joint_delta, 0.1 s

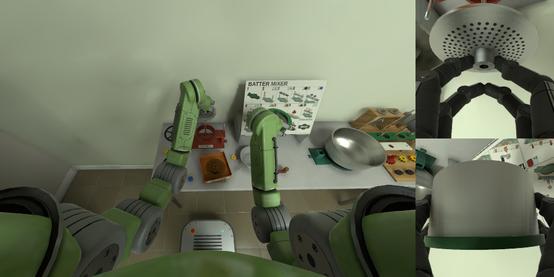R joints -5 -30 74 87 108 112 88, 532 -306 328, 55 -54 -64, 70 72 0, 112, tips 19 -65 149, 18 62 148, -18 68 146, -18 -71 145. L joints -19 19 33 82 139 117 51, 664 9 316, 60 -17 -78, 30 95 2, 18, tips 19 16 147, 18 -18 147, -18 -6 143, -18 5 143. Torso joints 837. Base. Head 0 55. Camera 107 -1 813, 58 0 -82, 0 -100 0

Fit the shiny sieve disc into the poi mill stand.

R499499501501499501500485t499537502i501442494m501474505r501527505 L501497495501505491504485t500483493i501524489m500510495r500490495 B500500500 E500500
